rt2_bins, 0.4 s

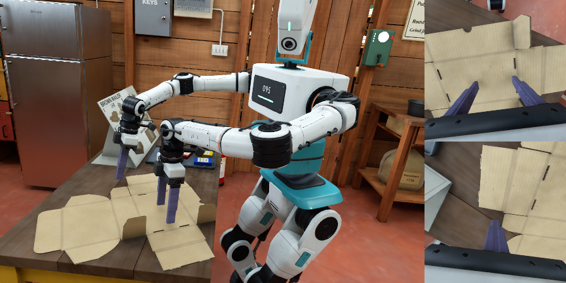R 621 -147 39, 21 4 -98, -9 100 2, 0. L 504 95 29, 7 1 -100, -8 100 0, 92. Base. Camera 681 860 541, -36 -87 -34, -93 35 8

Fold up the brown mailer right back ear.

0 128 129 123 128 128 128 255 127 128 118 128 126 128 72 128 128 128
